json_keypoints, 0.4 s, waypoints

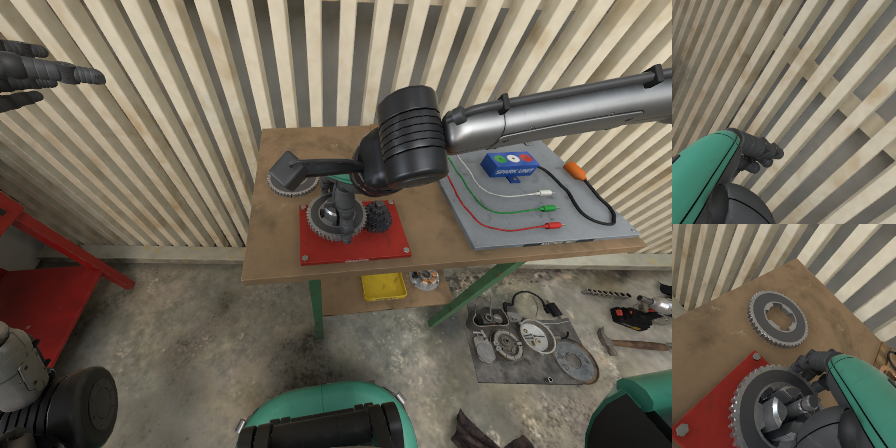R 428 -62 884, -8 3 -100, 98 18 -7, 96, tips 16 7 127, 21 117 117, 4 118 118, -13 112 119, -28 108 99. L 535 260 1078, 75 -57 -34, -60 -80 2, 96, tips 15 12 123, 21 -106 124, 4 -106 125, -13 -107 122, -28 -104 102. Base. Camera 180 -12 1198, 59 -11 -80, -14 -99 3
{"right": {"points": [437.2, -65.3, 1003.4, 371.0, -71.8, 888.0, 484.5, -51.5, 879.6], "thumb": [15.8, 7.0, 127.2], "index": [20.7, 117.3, 117.4], "middle": [3.8, 117.7, 118.2], "ring": [-12.5, 111.7, 118.6], "little": [-28.4, 108.4, 98.9]}, "left": {"points": [445.5, 328.4, 1119.3, 500.4, 213.6, 1079.8, 570.0, 306.3, 1077.2], "thumb": [15.0, 12.0, 123.1], "index": [21.1, -105.7, 124.2], "middle": [4.0, -106.2, 125.3], "ring": [-12.6, -106.9, 121.5], "little": [-28.1, -104.4, 102.2]}, "base": [0.0, 0.0, 0.000]}

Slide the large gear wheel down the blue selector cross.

{"right": {"points": [435.2, -66.6, 1003.3, 370.3, -72.1, 887.0, 484.2, -51.3, 880.3], "thumb": [16.0, 4.0, 126.9], "index": [20.9, 120.3, 115.1], "middle": [3.8, 120.4, 115.6], "ring": [-12.5, 114.6, 116.2], "little": [-28.4, 111.0, 96.9]}, "left": {"points": [445.6, 328.4, 1118.8, 500.0, 213.4, 1078.9, 570.1, 305.8, 1077.0]}, "base": [0.0, 0.1, 0.000]}
